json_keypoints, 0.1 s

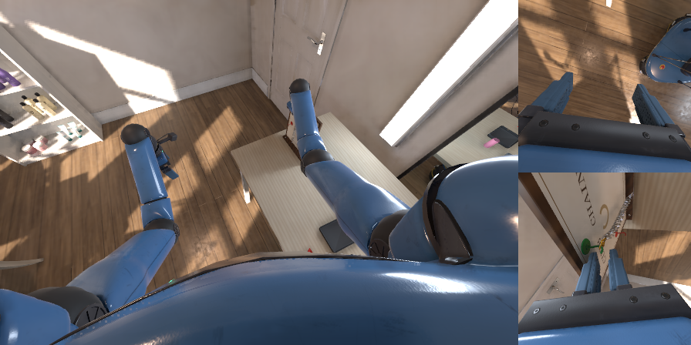R 766 -350 299, 41 -27 -87, -24 89 -39, 18. L 583 272 270, 9 -6 -99, -93 -37 -6, 94. Base. Camera 96 -14 940, 49 -10 -86, -20 -98 0
{"right": {"points": [716.8, -317.6, 403.7, 770.8, -366.9, 306.7, 761.9, -333.5, 292.0]}, "left": {"points": [571.9, 279.4, 389.6, 529.9, 251.4, 266.7, 635.7, 293.4, 273.8]}, "base": [0.0, 0.0, 0.000]}

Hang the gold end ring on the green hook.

{"right": {"points": [716.9, -317.6, 403.7, 771.5, -368.9, 307.7, 761.5, -331.4, 291.2]}}
